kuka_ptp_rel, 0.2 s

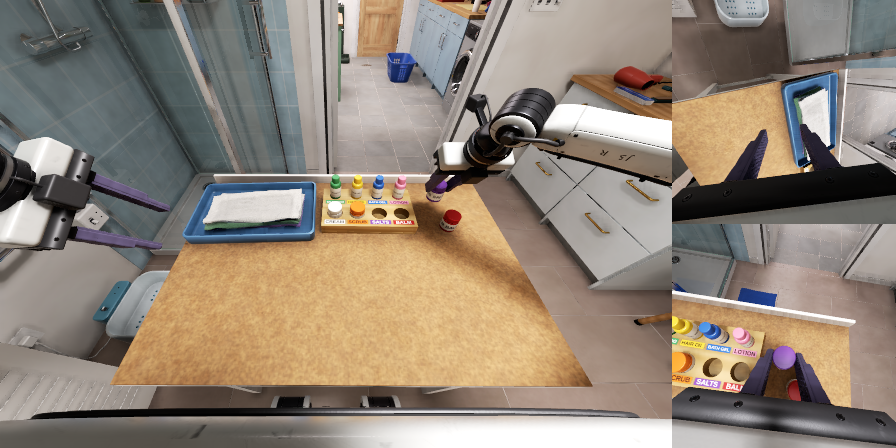R joints 93 52 -96 100 -110 68 52, 593 -266 99, 47 0 -88, 1 -100 0, 39. L joints 81 92 -68 129 -86 73 -54, 406 327 165, 40 -22 -89, 91 0 40, 60. Torso joints 293. Base. Head 0 50. Camera 147 0 478, 64 0 -76, 0 -100 0

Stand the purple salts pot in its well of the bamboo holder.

R: PTP_REL {A1 0.34, A2 0.23, A3 0.28, A4 4.44, A5 -1.13, A6 1.96, A7 4.00}
R: GRIP(38.2)
